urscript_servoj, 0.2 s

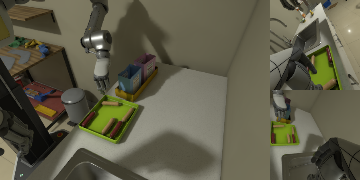R joints 35 61 -28 127 68 -73 14, 580 -239 271, 0 0 -100, 70 71 0, 31, tips 15 27 134, 25 74 136, 6 74 135, -11 75 132. L joints 56 69 -88 124 48 -29 13, 530 185 107, 10 3 -99, -35 93 -1, 17, tips 15 -27 134, 17 -74 135, 7 -47 81, -11 -44 71. Torso joints 916. Base. Camera 929 -298 607, -33 69 -64, 91 42 -1
servoj([0.6150, 1.0683, -0.4802, 2.2154, 1.1951, -1.2760, 0.2443]) # right
rq_move(179) # right
set_thumb([0.015, 0.027, 0.134]) # right
set_index([0.025, 0.074, 0.136]) # right
set_middle([0.006, 0.074, 0.135]) # right
set_ring([-0.011, 0.075, 0.132]) # right
servoj([0.9856, 1.2021, -1.5434, 2.1685, 0.8344, -0.5010, 0.2319]) # left
rq_move(212) # left
set_thumb([0.015, -0.027, 0.134]) # left
set_index([0.017, -0.074, 0.135]) # left
set_middle([0.007, -0.047, 0.081]) # left
set_ring([-0.011, -0.044, 0.071]) # left
set_torso([0.916])
set_base([0.000, 0.000, 0.0000])

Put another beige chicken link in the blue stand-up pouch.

set_thumb([0.015, 0.028, 0.134]) # right
set_ring([-0.011, 0.074, 0.131]) # right
servoj([1.0137, 1.1890, -1.5759, 2.1568, 0.8712, -0.4866, 0.1679]) # left
set_index([0.016, -0.074, 0.135]) # left
set_middle([0.007, -0.047, 0.080]) # left
set_base([0.000, 0.000, 0.0002])
